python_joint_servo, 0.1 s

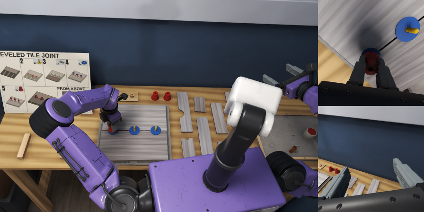R joints 147 122 77 144 61 76 -17, 416 -376 392, 94 16 -29, 23 -95 21, 94. L joints 130 37 27 104 103 61 -39, 499 262 60, 0 0 -100, -87 -49 0, 26. Torso joints 732. Base. Camera -183 236 1048, 60 -16 -78, -19 -98 6
right.servo_j([2.572, 2.132, 1.340, 2.508, 1.063, 1.328, -0.288])
right.gripper.move(0.094)
left.servo_j([2.276, 0.648, 0.464, 1.807, 1.794, 1.070, -0.682])
left.gripper.move(0.026)
torso.move(0.732)
base.move(0.000, 0.000, 0.000)

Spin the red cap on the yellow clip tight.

right.servo_j([2.572, 2.133, 1.339, 2.510, 1.062, 1.327, -0.288])
left.servo_j([2.257, 0.678, 0.497, 1.810, 1.742, 1.100, -1.333])
left.gripper.move(0.023)
